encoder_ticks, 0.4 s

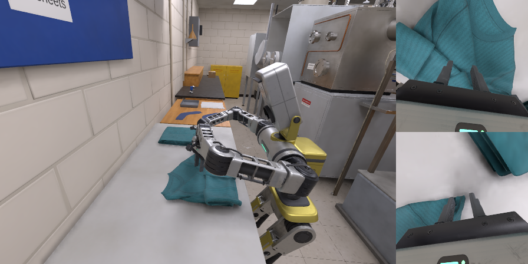R joints 93 68 -99 109 -102 81 -108, 446 -338 881, 18 -10 -98, -49 -87 0, 35. L joints 103 6 -95 90 -81 88 -65, 414 -37 952, 7 5 -100, 55 -84 0, 43. Torso joints 354. Base. Camera 390 752 1501, 4 -91 -41, -100 -6 4
3112,2822,926,3292,888,2966,823,35,3223,2122,962,3069,1124,3053,1314,43,354,0,0,2048

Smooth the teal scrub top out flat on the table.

3119,2835,932,3286,896,2974,803,39,3190,2082,949,2993,1129,3031,1452,43,354,0,0,2048
